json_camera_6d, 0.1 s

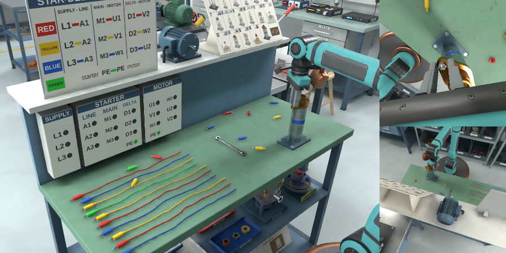R 417 -97 1450, -2 88 48, -15 -48 86, 20. Base. Camera 811, 2 -87 -48
{"arm": {"position": [0.417, -0.097, 1.450], "rotation": [-0.989, 0.056, -0.138, -0.148, -0.480, 0.865], "gripper": 0.020}, "base": [0.000, 0.000, 0.000]}

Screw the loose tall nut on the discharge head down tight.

{"arm": {"position": [0.417, -0.097, 1.450], "rotation": [-0.760, 0.302, -0.575, -0.649, -0.376, 0.661], "gripper": 0.020}, "base": [0.000, 0.000, 0.000]}
